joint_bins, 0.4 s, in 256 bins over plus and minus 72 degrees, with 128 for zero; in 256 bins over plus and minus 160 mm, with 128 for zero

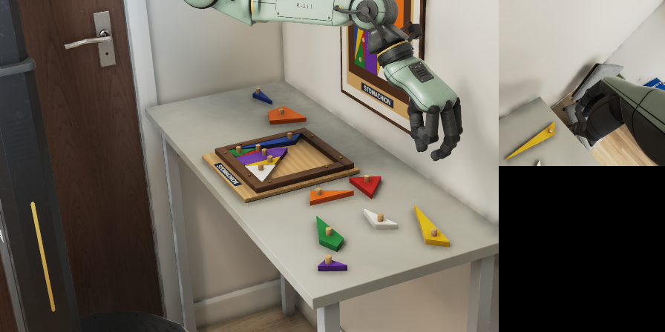R joints 56 48 42 -16 -56 29, 496 -670 204, 1 0 -100, 18 -98 0, 22, tips 19 36 149, 31 77 150, 8 77 150, -14 49 80. Torso joints 803. Base. Camera -394 -1739 834, 40 81 -43, 88 -47 -6

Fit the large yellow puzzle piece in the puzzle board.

128 128 130 128 127 128 49 128 128 128 128 128 128 128 128 128 128 128 128 111 128 128 128
